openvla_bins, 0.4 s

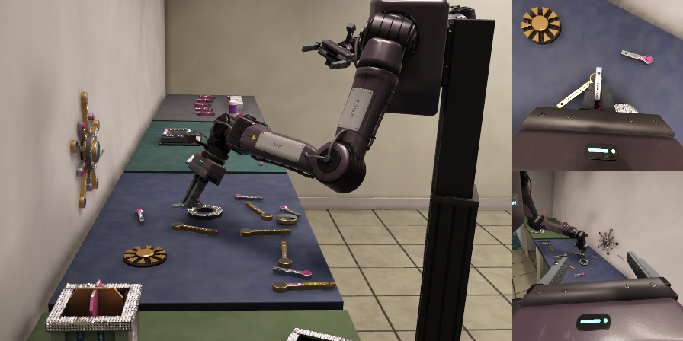R 204 -367 1876, -65 25 -71, -70 -55 45, 110. L -171 79 1469, -49 87 1, -45 -25 86, 10. Base. Camera 539, 3 -96 -27

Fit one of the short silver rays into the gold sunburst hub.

128 128 128 128 128 128 255 120 148 56 129 109 122 0 128 128 128
